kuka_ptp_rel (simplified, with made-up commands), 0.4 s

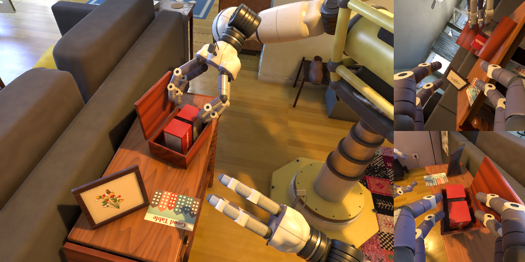R joints 60 43 -43 133 -131 83 -58, 720 -166 151, 70 40 -60, 57 -81 12, 92, tips 29 -59 235, 29 58 234, -29 59 235, -29 -59 235. L joints 21 47 -33 123 -111 6 -168, 728 147 106, 65 -75 15, -29 -42 -86, 112, tips 29 75 235, 29 -63 235, -29 -63 235, -29 63 235. Torso joints 335. Camera 918 483 759, -22 -64 -73, -95 32 0

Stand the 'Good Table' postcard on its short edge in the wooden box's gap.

R: PTP_REL {A1 0.64, A2 1.67, A3 2.99, A4 1.22, A5 4.41, A6 0.87, A7 -0.93}
R: GRIP(92.2)
L: PTP_REL {A1 14.17, A2 7.39, A3 -17.25, A4 -1.72, A5 5.47, A6 -5.98, A7 -4.23}
L: GRIP(76.5)
L: SET_thumb({thumb_x 0.0, thumb_y -14.8, thumb_z 0.0})
L: SET_index({index_x 0.0, index_y 14.8, index_z 0.1})
L: SET_middle({middle_x 0.0, middle_y 14.8, middle_z 0.1})
L: SET_ring({ring_x 0.0, ring_y -14.6, ring_z 0.1})
